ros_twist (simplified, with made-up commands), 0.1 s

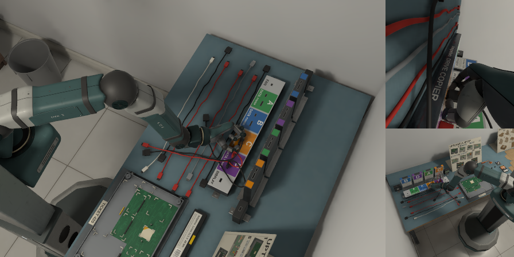R 395 -581 36, -11 -83 -54, 97 -22 14, 9, tips 11 31 107, 18 64 109, 6 45 63. Base. Camera -211 -755 1431, 39 23 -89, 38 -92 -7

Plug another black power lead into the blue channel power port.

twist: {linear: {x: 0.000, y: 0.000, z: 0.000}, angular: {x: 0.00, y: 0.00, z: 0.00}}
gripper: {position: 0.015}
thumb: {thumb_x: 0.009, thumb_y: -0.026, thumb_z: 0.005}
index: {index_x: -0.005, index_y: 0.028, index_z: -0.004}
middle: {middle_x: 0.000, middle_y: -0.004, middle_z: 0.031}
cmd_vel: {linear: {x: 0.001, y: 0.000}, angular: {z: 0.01}}
